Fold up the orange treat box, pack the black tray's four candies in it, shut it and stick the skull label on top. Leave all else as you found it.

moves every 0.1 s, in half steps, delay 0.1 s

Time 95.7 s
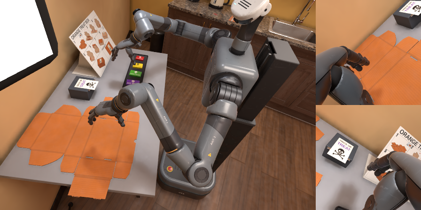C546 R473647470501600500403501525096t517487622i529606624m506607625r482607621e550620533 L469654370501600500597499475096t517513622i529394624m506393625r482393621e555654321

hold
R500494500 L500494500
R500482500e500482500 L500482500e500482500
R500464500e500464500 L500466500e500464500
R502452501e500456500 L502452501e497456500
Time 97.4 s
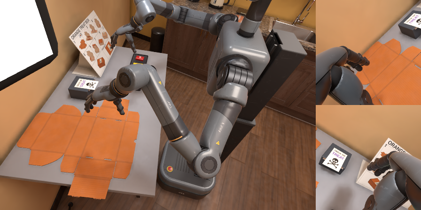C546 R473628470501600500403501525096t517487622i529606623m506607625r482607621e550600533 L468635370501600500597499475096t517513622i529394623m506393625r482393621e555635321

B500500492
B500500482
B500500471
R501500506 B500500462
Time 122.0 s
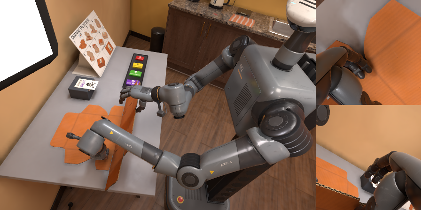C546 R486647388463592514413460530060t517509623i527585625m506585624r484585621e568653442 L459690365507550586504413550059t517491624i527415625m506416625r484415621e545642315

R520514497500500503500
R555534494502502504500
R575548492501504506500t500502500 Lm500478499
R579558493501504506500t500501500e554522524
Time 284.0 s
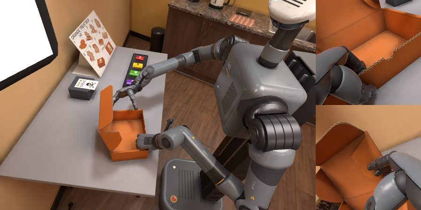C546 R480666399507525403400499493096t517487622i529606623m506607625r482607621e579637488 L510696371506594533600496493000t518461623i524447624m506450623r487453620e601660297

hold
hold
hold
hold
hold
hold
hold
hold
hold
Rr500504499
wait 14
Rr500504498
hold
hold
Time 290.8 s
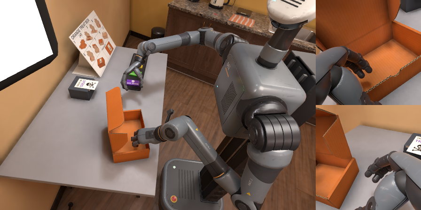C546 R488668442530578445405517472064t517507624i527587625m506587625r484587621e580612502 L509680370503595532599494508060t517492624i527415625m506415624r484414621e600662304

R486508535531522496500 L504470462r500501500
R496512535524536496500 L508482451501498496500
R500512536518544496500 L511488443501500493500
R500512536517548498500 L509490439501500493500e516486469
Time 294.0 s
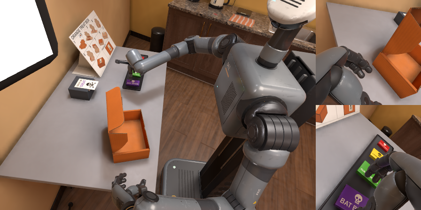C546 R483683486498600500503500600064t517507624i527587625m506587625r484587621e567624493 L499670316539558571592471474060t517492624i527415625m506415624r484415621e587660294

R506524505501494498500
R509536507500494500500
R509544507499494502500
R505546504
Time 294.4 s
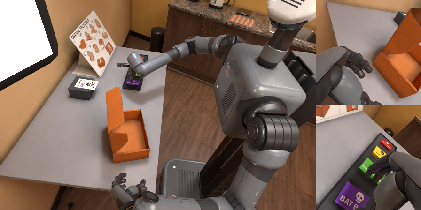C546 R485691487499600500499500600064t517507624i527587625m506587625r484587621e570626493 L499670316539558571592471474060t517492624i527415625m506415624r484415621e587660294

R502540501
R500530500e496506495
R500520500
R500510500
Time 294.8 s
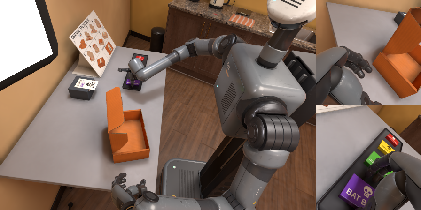C546 R485698488499600500498500600064t517507624i527587625m506587624r484587621e569628492 L498670316539558571592471474060t517492624i527415625m506415624r484415621e587660294

hold
R501504498500500500500
hold
Rt500502500i500497500m500497501r500497500
R501506498t500508500i499492500m500492500r501492500
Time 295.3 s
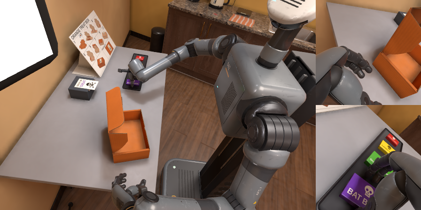C546 R485698487498600501498499600063t517507624i527586625m506587624r484587621e569628491 L499670316539558571592471474060t517492624i527415625m506415624r484415621e587660294

Rt500512500i499488500m500488500r501488500
Rt500512500i499488500m500488500r501488500
Rt500511500i500495500m500490500r500495500
Rt500498500i500501500m500499500r500495500
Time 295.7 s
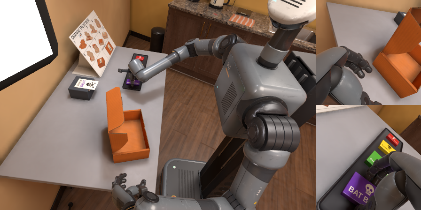C546 R485698487498600500498500600047t517512624i526576625m506575625r485575621e569628491 L499670316539558571592471474060t517492624i527415625m506415624r484415621e587660294

Rt500503500i500498500r500499500
Rt500508499i500495499
Rt500512499i499493499m500499500r500499500
Ri500495499
Rt501512499i500494499m500496500
Ri499493499
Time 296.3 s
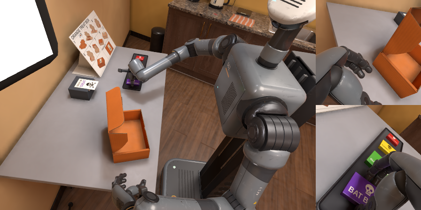C546 R485698487498600500498500600046t517513624i526575625m506575624r485574621e569628491 L499670316539558571592471474060t517492624i527415625m506415624r484415621e587660294

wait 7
R501492498
R501474498500498500500
R501452496500494500500
R504440488500488500500
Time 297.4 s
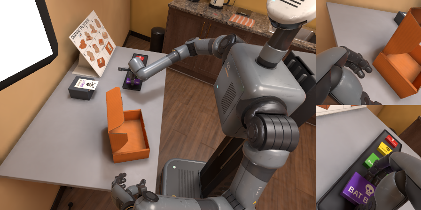C546 R485692487499600500496500600046t517513624i526575625m506575625r485574621e570626493 L498671316539558571592471474060t517492624i527415625m506415624r484415621e587660294

R507446475500474500500
R510462465501462498500e518468522
R510476457500456500500e520470520
R510484455500452500500e524474518
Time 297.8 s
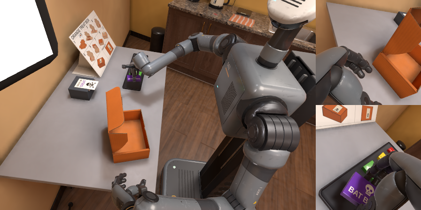C546 R487683478498600500466500594046t517513624i526575625m506575625r485574621e574620498 L498670316539558571592471474060t517492624i527415625m506415624r484415621e587660294

R511488453500452500500e522476517
R512486451500450500500
R512486451500450500500
R511486453500450500500
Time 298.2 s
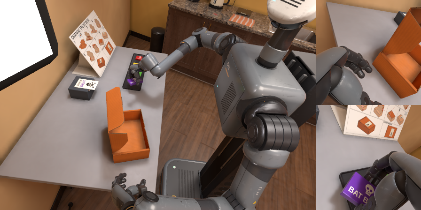C546 R489680469499600500437499578046t517513624i526575625m506575625r485574621e579614501 L499670316539558571592471474060t517492624i527415625m506415624r484415621e587660294

R511486453500450500500
R511486453498452499500
R511486453498450499500
R511486450500450500500
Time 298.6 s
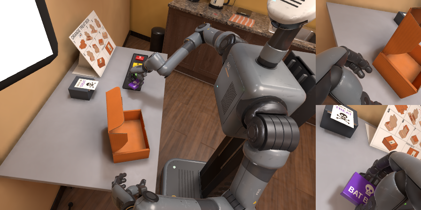C546 R491677458499600499412500548046t517513624i526575625m506575625r485574621e583609503 L499670316539558571592471474060t517492624i527415625m506415624r484415621e587660294

R510486445499452502500e505474506
R511486437497452500500
R507488425500450500500
R507490412500450500500
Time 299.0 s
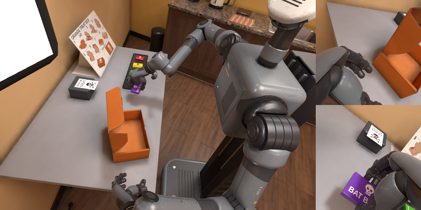C546 R493675444499600499401499511046t517513624i526575625m506575625r485574621e582606504 L499670316539558571592471474060t517492624i527415625m506415624r484415621e587660294

R505490405500454500500
R509490401498460499500
R513492401498472499500
R516496401500482500500e450544469
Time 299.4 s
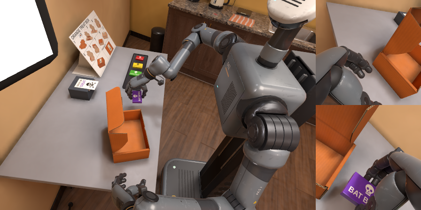C546 R495673422500600499402500482046t517513624i526575625m506575625r485574621e574613500 L498670316539558571592471474060t517492624i527415625m506415624r484415621e587660294

R520498402e447550461
R521500400e448556452
R519500401
R513502401
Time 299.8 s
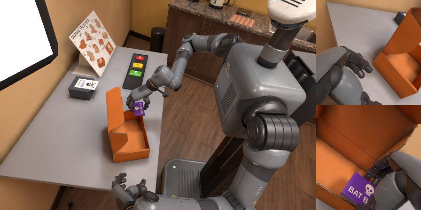C546 R499673400500600499402500478046t517513624i526575625m506575625r485574621e562625489 L498670316539559571592471474060t517492624i527415625m506415624r484415621e587659294

R501508404
R489512403
R478518407497500500500e447528421
R474528416
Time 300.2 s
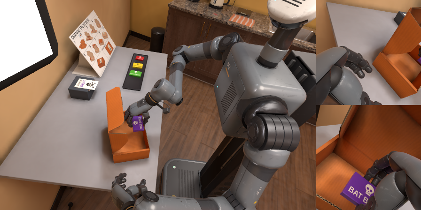C546 R496676377500600499402500478046t517513624i526575625m506575625r485574621e550634472 L499671316539558571592471474060t517492624i527415625m506415624r484415621e587660294

R475546435
R479560458
R485568481
R491570495e507514488
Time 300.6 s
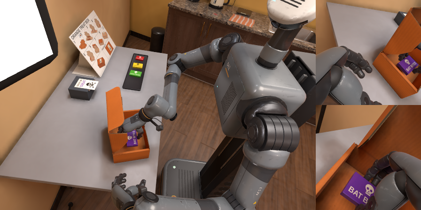C546 R492688368500600499402500478046t517513624i526575625m506575625r485574621e547639461 L499670316539558571592471474060t517492624i527415625m506415624r484415621e587660294

R496558502
R498540503
R499526502
R499516502
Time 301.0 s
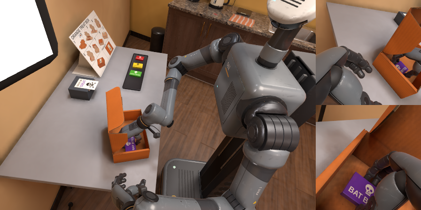C546 R491697368500600498402500478046t517513624i526575625m506575625r485574621e548641460 L498670316539558571592471474060t517492624i527415625m506415624r484415621e587660294

hold
R500504503
hold
hold
R500500500
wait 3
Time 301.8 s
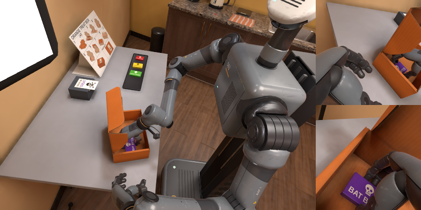C546 R491698368500600498402500478046t517513624i526575625m506575625r485574621e548641460 L499670316539558571592471474060t517492624i527415625m506415624r484415621e587660294

Rt501511499i500495500m500497499r500498499
R499502502t500505500i500498500m500499500r500499500
R500504503t500499500i500500499m500501500r500501500
Rt500499500i500501500
Rt500498500i500501500m500502500r500502500
Rt500497500i500502500m500502500r500503500
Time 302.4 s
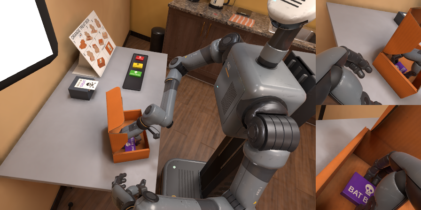C546 R491698368500600498402499478048t517512624i526577625m506576625r485575621e548641460 L499670316539558571592471474060t517492624i527415625m506415624r484415621e587660294

Rt499495500i500504500m500504500r500504500
Rt499489500i501511500m500513500r499512500
Rt499485499i501512500m500518499r499514500
Rt499485499m500517499
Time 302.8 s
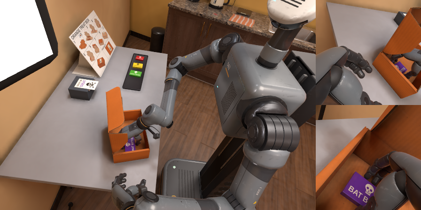C546 R491698368500600498402499478066t517504624i527587625m506586625r484586622e548641460 L499670316539558571592471474060t517492624i527415625m506415624r484415621e587660294

Rt500490499m500513499
Rt500499500m500506500
Rt501504501i500499500m500499501
Rt501510501i500497500m500495501
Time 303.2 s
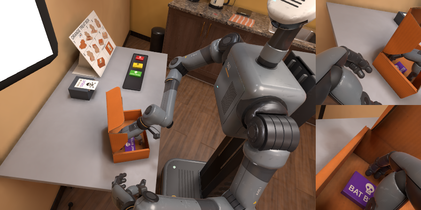C546 R491698368500600498402499478081t517496623i528590625m506597624r483591621e548641460 L499670316539558571592471474060t517492624i527415625m506415624r484415621e587660294

Rt500513501i500494500m500493500
R500502500501500498500t500512501m500493500
Rt500511500m500495500
Rm500496500
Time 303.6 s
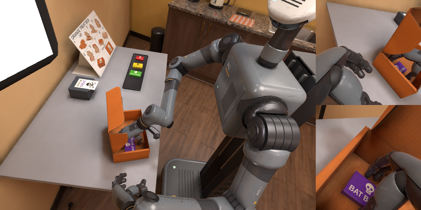C546 R492698368500600498402500478066t516505624i527585625m506590624r483591621e548641460 L499670316539558571592471474060t517492624i527415625m506415624r484415621e587660294

R499502502t501504500i500502500m500498500
R499492502t500501500i500503500m500499500
R500476500t500499500i500504500m500501500
R503450500t500495500i500504500r500499500
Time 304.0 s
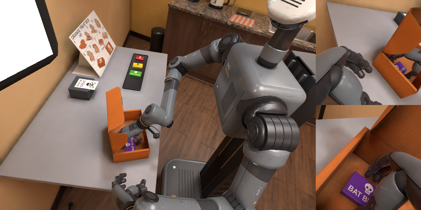C546 R492694368500600499402500478064t517508624i527588625m506589624r483591621e548641460 L498671316539558571592471474060t517492624i527415625m506415624r484415621e587660294

R504426501t500494500m500502501
R510418513i500502500e488476519
R516424528500502500500m500501500e496474532
R529442548e513478548
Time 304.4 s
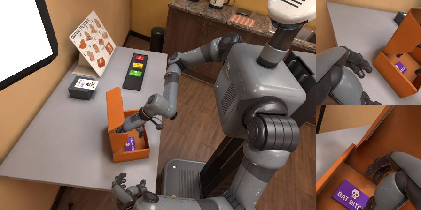C546 R494677373500600498402499479071t517503624i528590625m506591625r484590621e546636465 L498670316539558571592471474060t517492624i527415625m506415624r484415621e587660294

R539460568e531480567
R536476584
R527486592
R512492595
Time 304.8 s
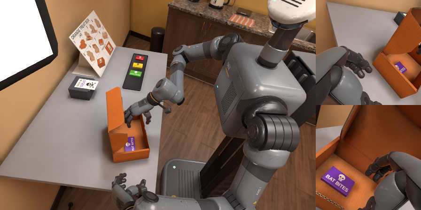C546 R501672389500600498402499479071t517503624i528590625m506591624r484590621e556631481 L499670316539558571592471474060t517492624i527415625m506415624r484415621e587660294

R497498596e557450574
R484500599e554440567
R480502601e553438559
R479502600e552438550
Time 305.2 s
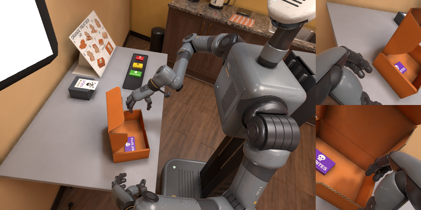C546 R499672411500600498402500479071t517503624i528590625m506591624r484590621e569619496 L499671316539558571592471474060t517492624i527415625m506415624r484415621e587660294

R480502598502502501500e549436541
R479502595502512501500e545448530
R484506589500524500500e538464519
R488508581500536500500
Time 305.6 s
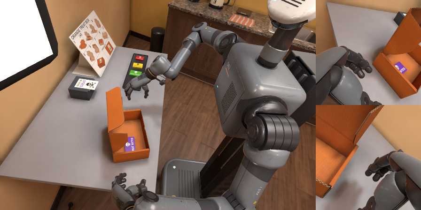C546 R495673434500600498400499492071t517503624i528590625m506591624r484590621e579608503 L499670316539558571592471474060t517492624i527415625m506415624r484415621e587660294

R490508578500544500500
R491510577500548500500
R493510575500550500500
R491510574500550500500
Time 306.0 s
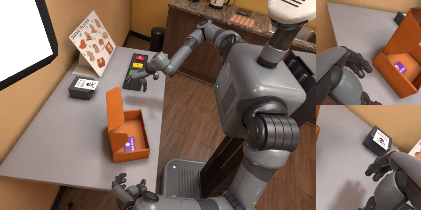C546 R493675451499600498404500529071t517503624i528590625m506591624r484590621e584606504 L499670316539558571592471474060t517492624i527415625m506415624r484415621e587660294

R490510575501552498500
R493510575501552498500
R493510575502550501500e498504499
R493510575502550501500e494504498
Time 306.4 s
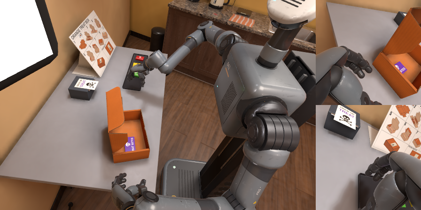C546 R491677466499600498420500560071t517503624i528590625m506591624r484590621e584607504 L499670316539558571592471474060t517492624i527415625m506415624r484415621e587660294

R491508574500548500500e492508497
R493510575500550500500e491512495
R493510575501550498500
R491510577501550498500
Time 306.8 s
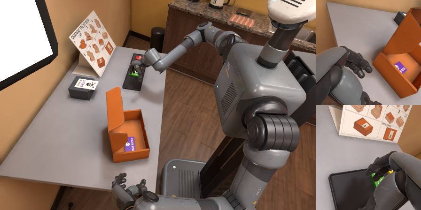C546 R490680485499600499452500588071t517503624i528590625m506591624r484590621e582609503 L499670316539558571592471474060t517492624i527415625m506415624r484415621e587660294

R491508574500550500500
R491508574502550501500
R491510574502550501500
R492510572500548500500
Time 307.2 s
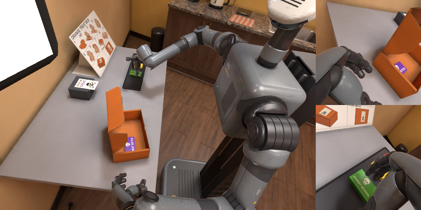C546 R488682500498600500485500599071t517503624i528590625m506591624r484590621e578614501 L499670316539558571592471474060t517492624i527415625m506415624r484415621e587660294

R493508568501544498500e471512488
R494506554501536498500
R495504536500524500500
R498502519502512501500
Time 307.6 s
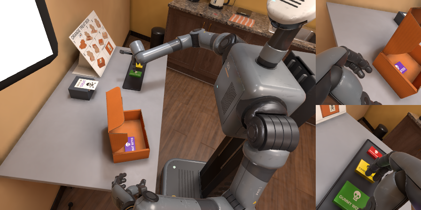C546 R487683512499600500512500599071t517503624i528590625m506591624r484590621e573617498 L498670316539558571592471474060t517492624i527415625m506415624r484415621e587660294

R501500506502504501500
hold
hold
R501512498500498497500
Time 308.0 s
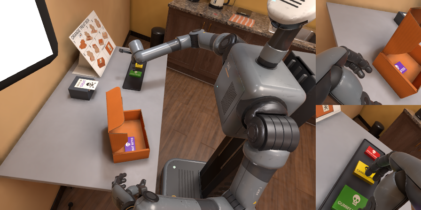C546 R487683512498600501514500599071t517503624i528590625m506591624r484590621e573617498 L499670316539558571592471474060t517492624i527415625m506415624r484415621e587660294

R500524497
R501536496500496497500
R501544496
R500546497500498500500
